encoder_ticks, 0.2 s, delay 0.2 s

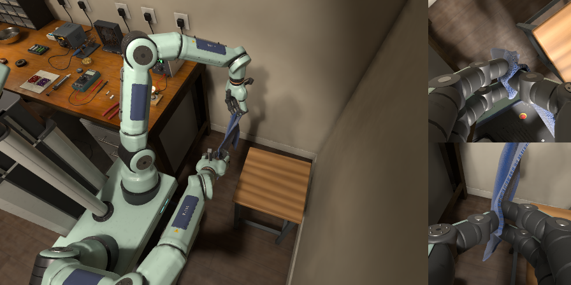R joints -15 59 49 109 120 -12 -87, 349 380 723, -12 81 -57, 98 17 4, 0, tips 0 -9 177, 15 8 178, -15 8 179. L joints 63 2 17 102 -36 73 87, 338 623 747, 0 -1 -100, 85 -53 0, 0, tips 0 20 174, 15 2 176, -15 1 176. Torso joints 190. Camera 578 -98 1588, -26 50 -82, 92 39 -5
1881,2720,2608,3285,3411,1907,1060,0,0,-9,177,15,8,178,-15,8,179,2767,2074,2240,3208,1634,2880,3038,0,0,20,174,15,2,176,-15,1,176,190

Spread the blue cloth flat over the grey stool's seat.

1885,2721,2609,3286,3411,1906,1058,0,0,22,159,15,-17,165,-15,-17,165,2767,2076,2240,3206,1632,2877,3040,0,0,-3,163,15,19,166,-15,19,166,190
